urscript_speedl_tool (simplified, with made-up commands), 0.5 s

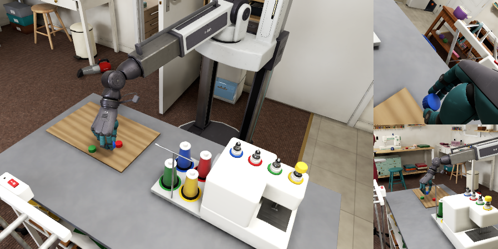R -233 694 679, -1 100 0, -19 -1 -98, 22, tips 15 28 122, 23 65 123, 6 65 123, -8 29 65, -17 31 57. Base. Camera 798, 4 65 76, 100 -6 0

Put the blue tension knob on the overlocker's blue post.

speedl(in_tool([0.197, 0.028, -0.124, 0.00, 0.01, -0.62]), a=5)
rq_move(234)
set_thumb([0.000, 0.000, 0.000])
set_index([0.000, 0.000, 0.000])
set_middle([0.000, 0.000, 0.000])
set_ring([0.000, 0.000, 0.000])
set_little([0.000, 0.000, 0.000])
set_base([0.000, 0.000, 0.000])
